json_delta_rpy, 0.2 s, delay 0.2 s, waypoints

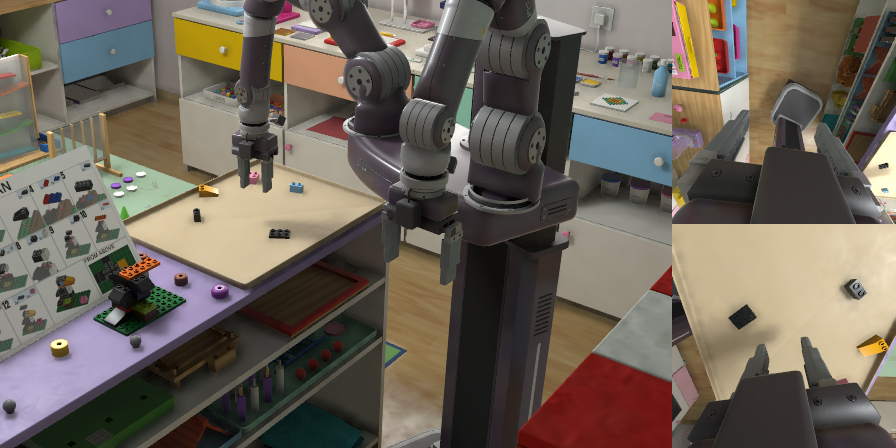R 166 -510 864, 0 1 -100, 54 -84 -1, 47. L 301 280 1075, 0 0 -100, 30 -95 0, 94. Base. Camera 1082 1265 1777, -48 -75 -45, -85 53 1

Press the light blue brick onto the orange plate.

{"right": {"position": {"x": -86.6, "y": -52.0, "z": -12.4}, "rotation": {"roll": -0.3, "pitch": 0.5, "yaw": -1.2}}, "left": {"position": {"x": 0.3, "y": 0.4, "z": -0.2}, "rotation": {"roll": 0.1, "pitch": -0.1, "yaw": -0.2}}, "base": {"forward": 0.1, "left": -0.4, "turn_left": 0.1}}
